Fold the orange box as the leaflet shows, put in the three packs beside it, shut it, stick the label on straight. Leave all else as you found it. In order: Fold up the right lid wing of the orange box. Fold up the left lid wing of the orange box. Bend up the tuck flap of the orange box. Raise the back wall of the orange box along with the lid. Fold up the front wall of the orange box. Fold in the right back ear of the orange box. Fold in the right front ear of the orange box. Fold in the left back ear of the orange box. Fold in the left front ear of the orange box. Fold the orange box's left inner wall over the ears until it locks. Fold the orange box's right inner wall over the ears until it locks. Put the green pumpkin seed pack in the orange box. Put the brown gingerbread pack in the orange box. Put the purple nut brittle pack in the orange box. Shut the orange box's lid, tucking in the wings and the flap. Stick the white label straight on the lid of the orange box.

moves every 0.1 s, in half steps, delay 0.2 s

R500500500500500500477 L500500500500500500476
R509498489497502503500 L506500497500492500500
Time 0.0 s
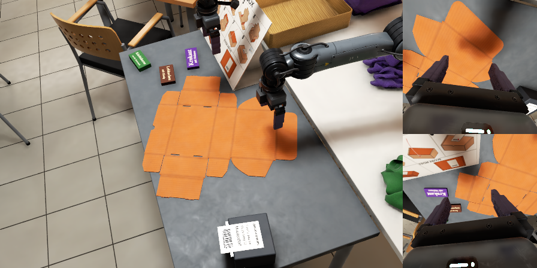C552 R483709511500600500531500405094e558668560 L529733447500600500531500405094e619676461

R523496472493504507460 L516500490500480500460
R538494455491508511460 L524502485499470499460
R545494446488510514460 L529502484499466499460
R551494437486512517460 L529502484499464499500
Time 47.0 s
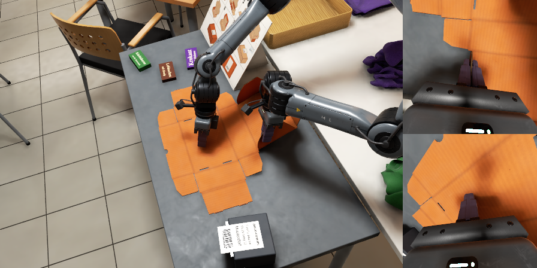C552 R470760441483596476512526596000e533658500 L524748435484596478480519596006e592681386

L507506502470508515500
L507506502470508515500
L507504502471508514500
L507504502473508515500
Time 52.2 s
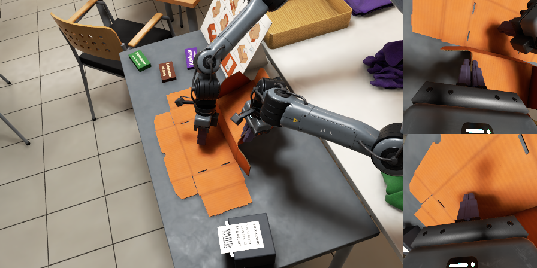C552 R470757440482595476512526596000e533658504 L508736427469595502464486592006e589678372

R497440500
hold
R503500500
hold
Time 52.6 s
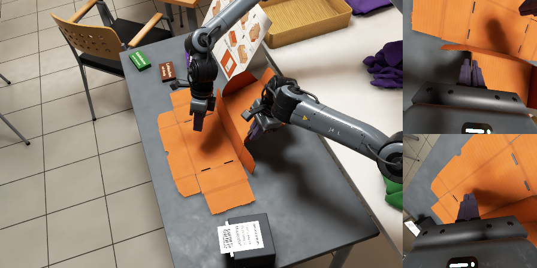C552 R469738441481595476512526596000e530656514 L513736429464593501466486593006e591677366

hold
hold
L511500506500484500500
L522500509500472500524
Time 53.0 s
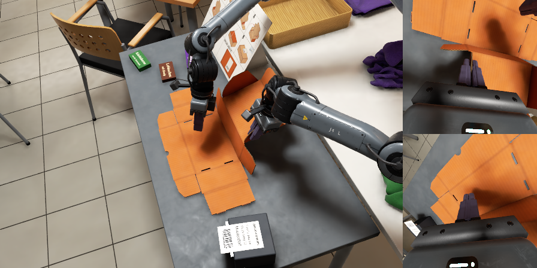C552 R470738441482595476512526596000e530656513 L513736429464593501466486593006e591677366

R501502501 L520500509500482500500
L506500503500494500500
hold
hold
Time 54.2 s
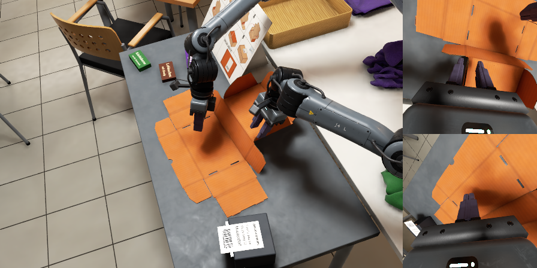C552 R470738441482595476512526596000e530656513 L518730431464593497454486587030e596680370

L511448497
hold
hold
hold
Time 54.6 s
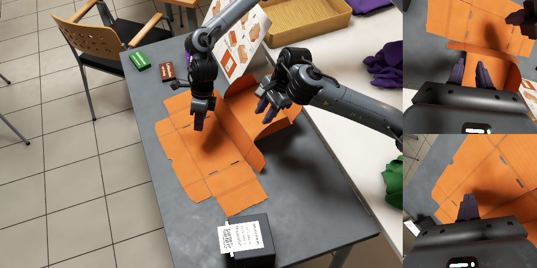C552 R470738441482595476512526596000e530656513 L521716431464593497454485587030e608685387

B500500499
L500500500 B499502491
B498506475
B498510458
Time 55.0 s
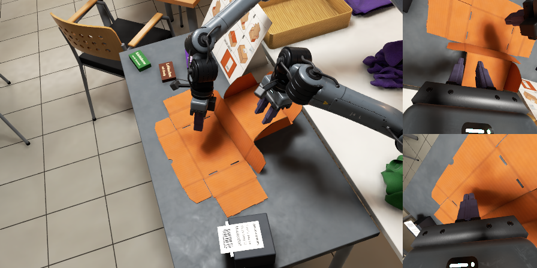C552 R470738441482595476512526596000e530656513 L521716431464593496454486588030e608685387

B498512446
B497514438
B497514436
B497514439
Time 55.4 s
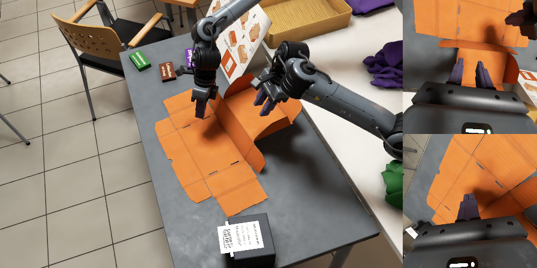C552 R471738457479595479525526593000e539656520 L520716441464593501466486593030e601685385

B497512447
B498509460
B499505477
hold
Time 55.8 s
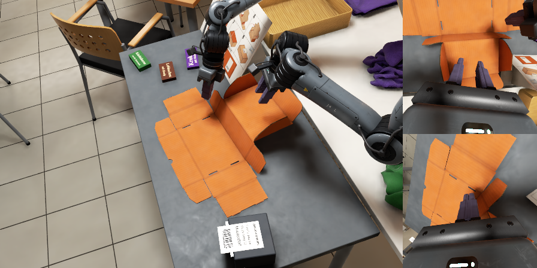C552 R476738478475595483542526587000e555656527 L521716453465593508483486598030e591685384

hold
hold
hold
hold
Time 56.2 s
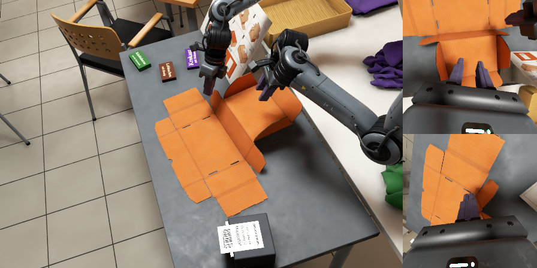C552 R477738480475595484544526586000e559656529 L522716454465593509486486598030e589685384

R500502500 L500504500
R500514500e500514500 L500514500e500514500
R500532500e500532500 L500530500e501532501
R503544500e500542500 L500542500e499542499
R501546499e500542500 L500546500e497542497
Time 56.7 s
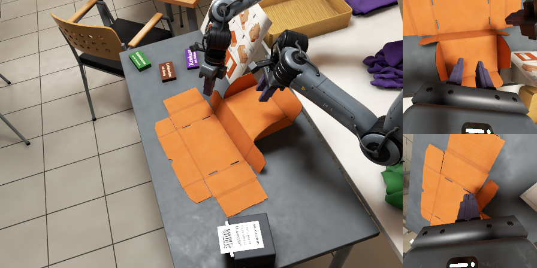C552 R477739480475595484544526586000e559657528 L522717454465593509486486598030e589686383

R499540499e500542500 L500540500e501542501
R497526500e500534503 L500526500e507534507
hold
hold
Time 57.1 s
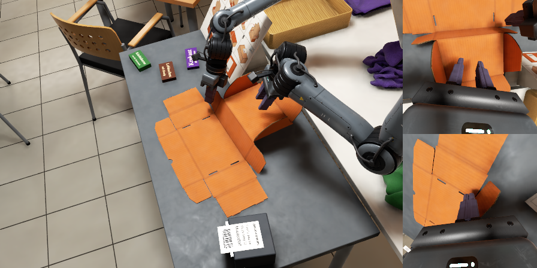C552 R477749480475595484544526586000e559666528 L522727454465593508486486598030e588696383

hold
L500502500
hold
R501496499499504499500 L494498497501496499495
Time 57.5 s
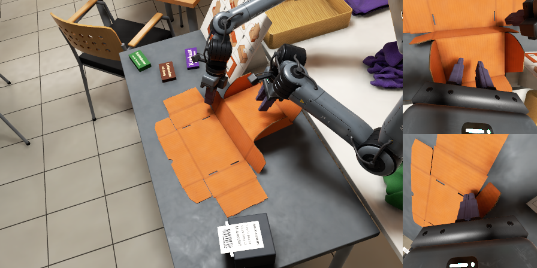C552 R477750480475595484544526586000e559668529 L522728454465593509486486598030e589698384

R503480492496516493500 L479488490504488499500
R506468486493528487500 L468480484506480497492
R505462482490532484500 L464478480507476496500
R506464480490532484500 L464478480509476497500
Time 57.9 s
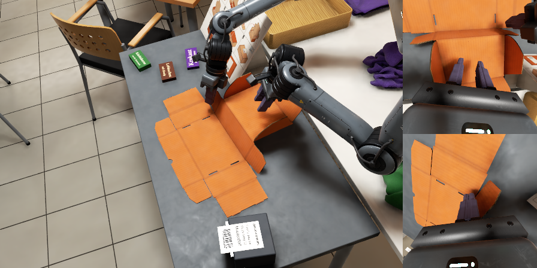C552 R477748480476596484549526583000e558668528 L520727453465593509482484597030e589698385

R507470482492532486500 L464480480509476497496
R507474482490532484500 L464484480507476496494
R506480483490532484500 L464488480507476496500
R505484482492530486500 L462488481509476497500
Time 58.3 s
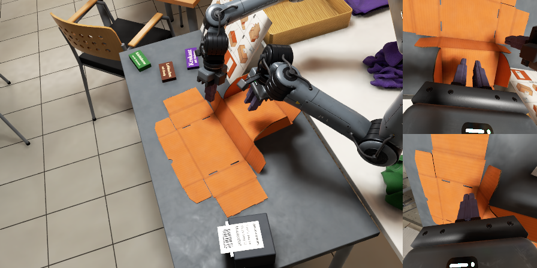C552 R479740475483597482570525566000e556667524 L512722449467594508464479591019e591697391

R505488482492532486500 L462492478507476496500
R506490480490532484500 L464494480507476496496
R506490483490532484500 L462494481509476497500
R506492480492532486500 L462496481509476497500
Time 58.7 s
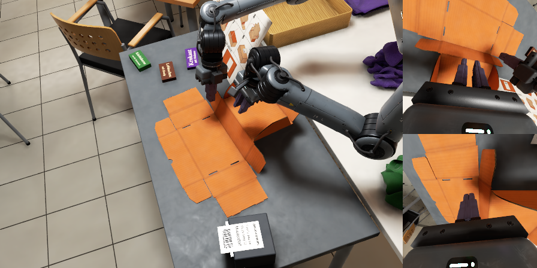C552 R480737472489597478587520545000e554665519 L503720444469595508447476581016e588697395

R506496480492532486500 L464496480507476496500
R506496480490530484500 L464498480507476496500
R506496483490530484500 L462498481509476497500
R505496482490532487500 L464500480506476497500
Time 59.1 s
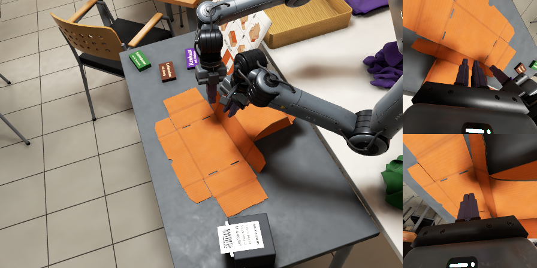C552 R481735467494596474597512521000e553665515 L495719440470595508432473568012e584695397

R506498480490532487500 L464500480507476496500
R505498482490532484500 L464500480509476497488
R502498482490532484500 L462498481509476497500
R503498480492532486500 L461500480507476496500
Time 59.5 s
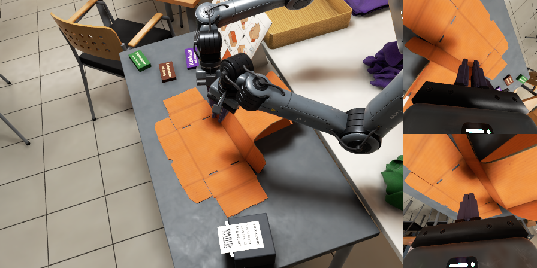C552 R483734463497595468600501496000e553665512 L487719435472596508420472553012e579694398

R506502480492532486500 L464500480507476496500
R505502482492530486500 L465502481507476496500
R505502482490530484500 L465502481509476497500
R503502480490532484500 L462502481509476497500
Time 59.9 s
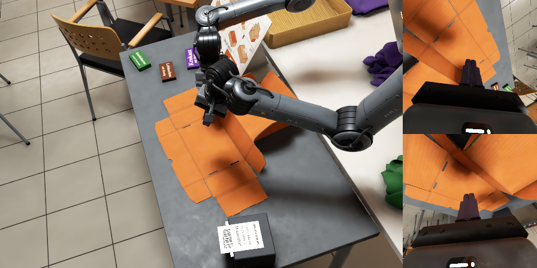C552 R483734459499593462596490475000e553666510 L479719432473596509412471537000e573692398

R503502480490532487500 L462506478507476496500
R505504482490532487500 L464508480507478496500
R503506483492532486500 L465512481509478497500
R503508483492532486500 L464516482507476499500
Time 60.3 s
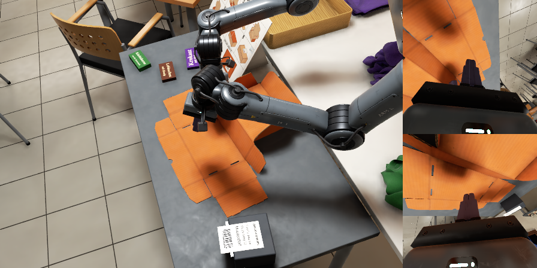C552 R484734455500589455584476451000e554668508 L470720427474596510405473516000e567690398

R503508480490532484500 L464520480506476497500
R503510480490532484500 L464524480507476496500
R500512480490530487500 L462530481509476497500
R503518480490530487500 L462538481509476497500
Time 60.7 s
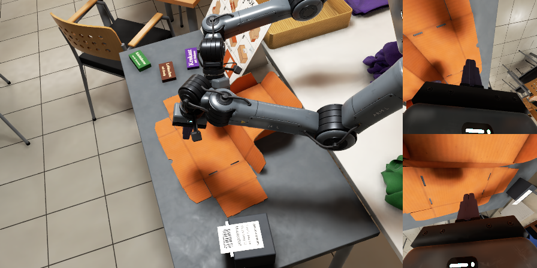C552 R485736451498587450568465436000e557671506 L463722423474596511403474500000e561687396

R505522482492532486500 L465548481507476496500
R503528483490532484500 L465556481507478496500
R502534482489532486500 L466560482507478499500
R502538482492532486500 L468562484507478499500
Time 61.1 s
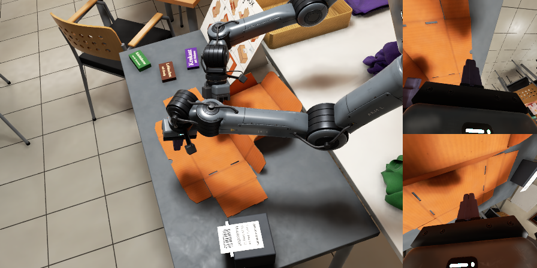C552 R486740446494583444544452424000e562675504 L454732418476596512405479478000e555683394

R505540482492532486500 L469564483507480496500
R502534484492528489500 L472554485506482497500
R499520493496516493500 L483528491503490500500
hold
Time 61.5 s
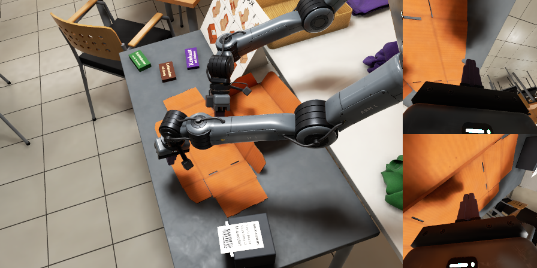C552 R486747443490580441521444420000e566679501 L447744415476596513409482463000e547678393

hold
hold
R501500499
L501502501
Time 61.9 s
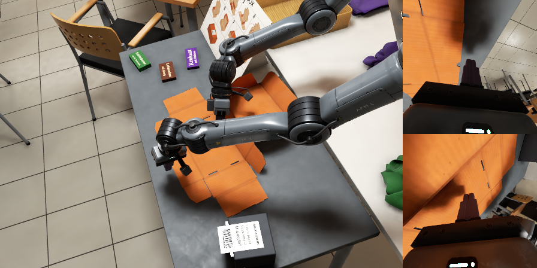C552 R486750441488579440511441420000e567680500 L444749413476596514411484457000e544675393

R499520501 L500526503
R496548501 L499558504
R499548501 L499558501
R500528503 L500536500
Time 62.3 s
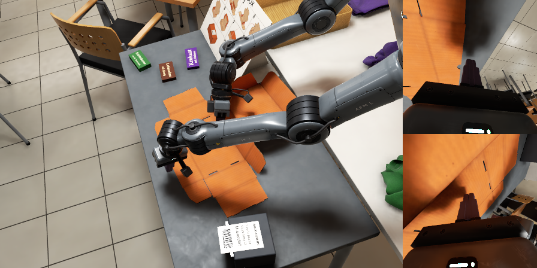C552 R486754441488579440511441420000e567679500 L444754413476596514411484457000e543674393

R503518503 L508516503
R504516501 L518506510
R504516501 L522488512501500496500
L521466510504500493500
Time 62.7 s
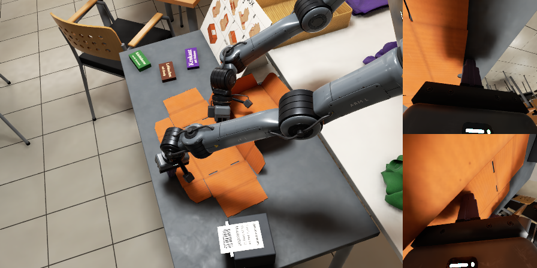C552 R486759442488579439511440421000e564677500 L445760414475596513411483457000e539669393

L525456512504502490500
R504514501501502501500 L536458518506502489500
L548464523506500486500
L556470526506500486500
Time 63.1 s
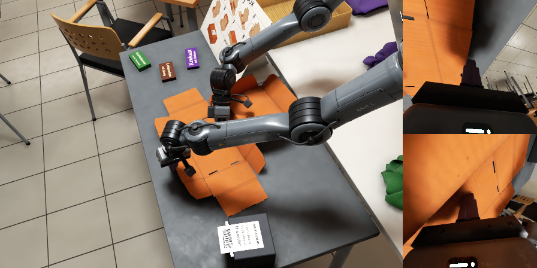C552 R486759442489579439511440421000e563676500 L448752415479597515411487457000e545676393

L563480531506502486500
L569492534507502485500
L572508534
L566518531
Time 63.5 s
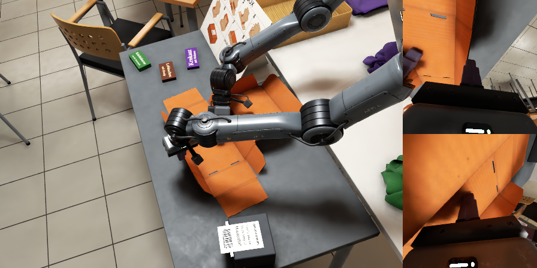C552 R486759442488578439511440421000e563676500 L457744420486597518410495457000e553682396

L558528525501500496500
L551540523
L544550519
L535556513
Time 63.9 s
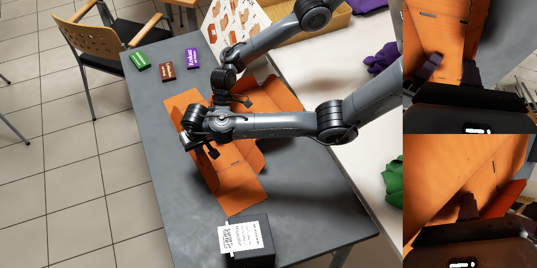C552 R486759442488578439511440421000e563676500 L470748426490597520410499457000e563687400

L525550509
L520542506
hold
hold
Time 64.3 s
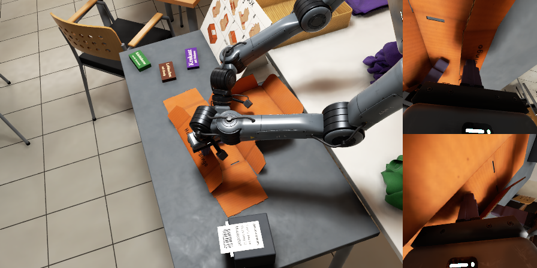C552 R486759442488578439511440421000e563676500 L474753428489597520410499457000e568689400

L504514499
L490488493
L471470484
L454462475
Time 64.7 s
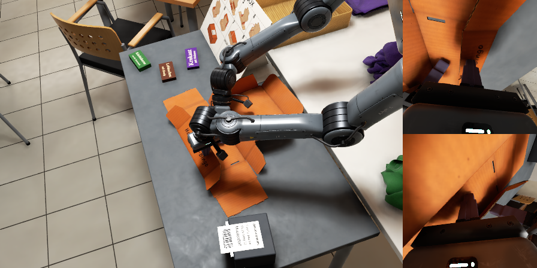C552 R486759442488578439511440421000e563677500 L474753428491597520410500457000e568690400

L447456471
L447448471
L479446467497500503500
L526452458491502506500
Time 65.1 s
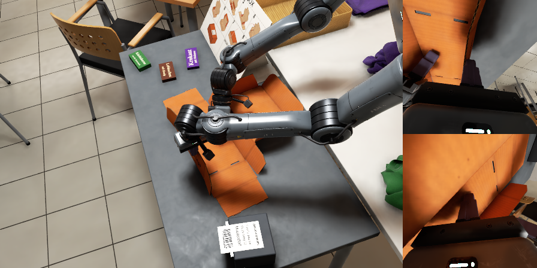C552 R486759442488578439511440421000e563677500 L465745424491597521410500457000e559685400

L569472450490504507500
L589490448489504508500
L596500449487504507500
L600502451486504508500
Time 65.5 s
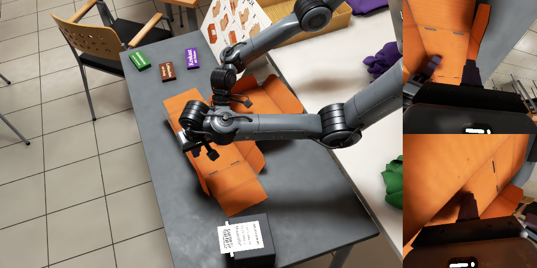C552 R486759442488578439511440421000e563677500 L471735413486598515409494459000e565689398

L601506461487504510500
L605510476490506510500
L603512497493506510500
L600516517496506510500
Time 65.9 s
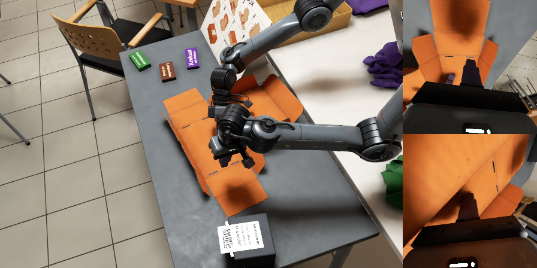C552 R486759442488578439511440421000e563677500 L493735404479598506409483463000e588697392

L596518536498506510500
L593520544501506510500
L587520547501506510500
L583518548501506510500
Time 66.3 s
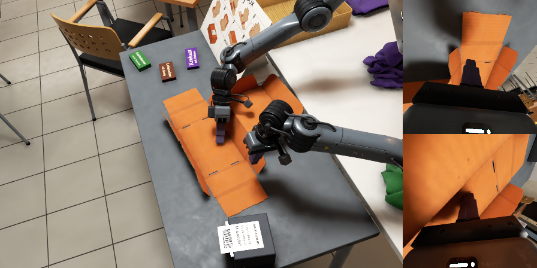C552 R486759442488578439511440421000e563677500 L515738409472596504409475468000e612698379

L564516535501504507500
L532510513
hold
hold
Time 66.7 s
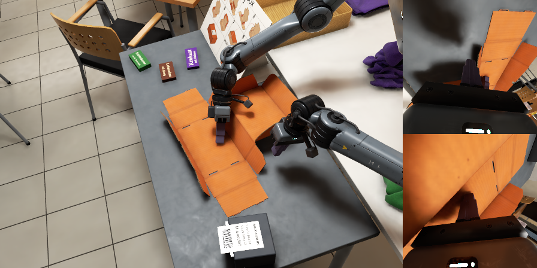C552 R486759442488578439511440421000e563677500 L531742417466594506410469471000e612691350

hold
L490532504e487502501
L480564511e469504502
L476572512e460506505
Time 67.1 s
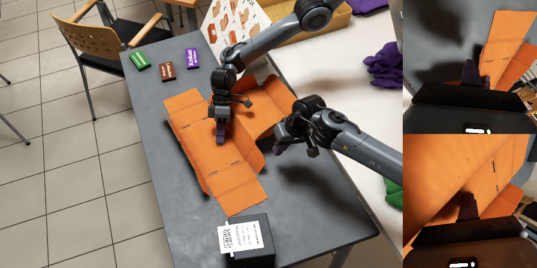C552 R486759442488578439511440421000e563677500 L530743418466594506410469471000e612690349

L474566508e469508514
L461534488499502499500
L447498465497506494500
L437480461496510490500
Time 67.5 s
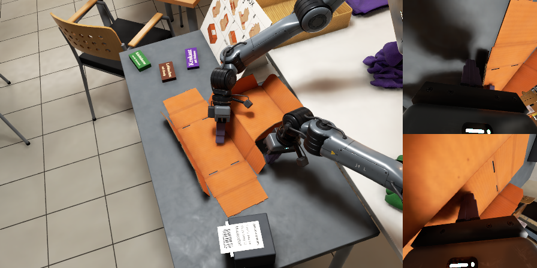C552 R486759442488578439511440421000e563677500 L525758420466594506409469471000e605692350

L437480469496512487500
L432480490495514486500
L431482512495518486500
L436486534496516487500
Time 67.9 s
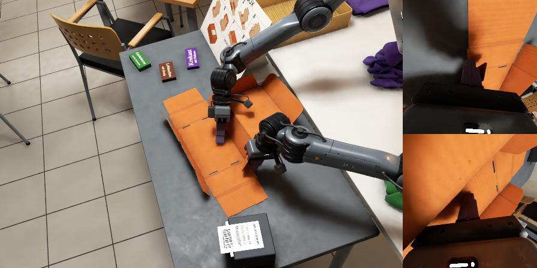C552 R486759442488578439511440421000e563677500 L511754413474596506405476479000e605697367

L448496553496514490500
L462510564496508493500
L478520566497504497500
L498524561
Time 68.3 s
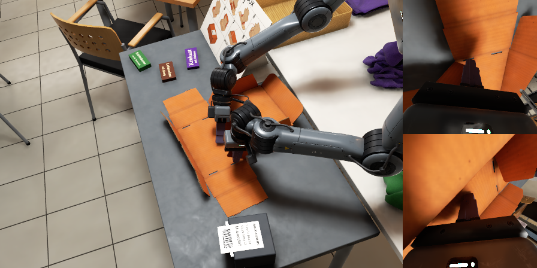C552 R486759442488578439511440421000e563677500 L498753422484599505402484491000e589698383

L508524548
L509514527
L504502501
L502482459
